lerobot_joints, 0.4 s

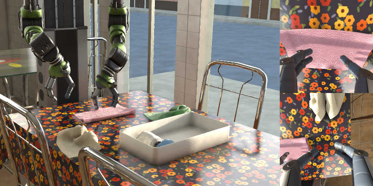R joints 14 -19 110 39 -99 80, 331 -213 922, 0 -1 -100, -1 -100 1, 42, tips 0 -30 145, 12 29 147, -12 29 146. L joints -30 -20 94 41 -59 104, 276 34 829, -1 0 -100, -1 -100 0, 71, tips 0 45 145, 12 -44 146, -12 -44 147. Torso joints 804. Base. Camera 1882 -880 1391, -79 55 -26, 57 82 2
{"right_j1.pos": 13.8, "right_j2.pos": -18.7, "right_j3.pos": 109.7, "right_j4.pos": 39.0, "right_j5.pos": -99.3, "right_j6.pos": 80.4, "right_grip.pos": 33, "right_thumb_x.pos": 0.0, "right_thumb_y.pos": -30.1, "right_thumb_z.pos": 145.1, "right_index_x.pos": 11.5, "right_index_y.pos": 29.0, "right_index_z.pos": 146.9, "right_middle_x.pos": -11.5, "right_middle_y.pos": 28.9, "right_middle_z.pos": 146.3, "left_j1.pos": -30.5, "left_j2.pos": -19.8, "left_j3.pos": 94.4, "left_j4.pos": 40.5, "left_j5.pos": -59.2, "left_j6.pos": 103.6, "left_grip.pos": 56, "left_thumb_x.pos": 0.0, "left_thumb_y.pos": 44.8, "left_thumb_z.pos": 145.3, "left_index_x.pos": 11.5, "left_index_y.pos": -43.5, "left_index_z.pos": 146.3, "left_middle_x.pos": -11.5, "left_middle_y.pos": -43.5, "left_middle_z.pos": 146.8, "t1.pos": 803.6, "forward.pos": 0.0, "left.pos": 0.0, "turn_left.pos": 0.0}

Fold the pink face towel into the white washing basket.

{"right_j1.pos": 13.8, "right_j2.pos": -18.7, "right_j3.pos": 109.7, "right_j4.pos": 39.0, "right_j5.pos": -99.3, "right_j6.pos": 80.4, "right_grip.pos": 34, "right_thumb_x.pos": 0.0, "right_thumb_y.pos": -30.1, "right_thumb_z.pos": 145.1, "right_index_x.pos": 11.5, "right_index_y.pos": 29.0, "right_index_z.pos": 146.9, "right_middle_x.pos": -11.5, "right_middle_y.pos": 29.0, "right_middle_z.pos": 147.0, "left_j1.pos": -30.4, "left_j2.pos": -19.1, "left_j3.pos": 91.7, "left_j4.pos": 41.3, "left_j5.pos": -57.8, "left_j6.pos": 102.1, "left_grip.pos": 57, "left_thumb_x.pos": 0.0, "left_thumb_y.pos": 45.1, "left_thumb_z.pos": 145.2, "left_index_x.pos": 11.5, "left_index_y.pos": -43.9, "left_index_z.pos": 146.3, "left_middle_x.pos": -11.5, "left_middle_y.pos": -43.9, "left_middle_z.pos": 146.8, "t1.pos": 803.6, "forward.pos": 0.1, "left.pos": 0.0, "turn_left.pos": 0.0}
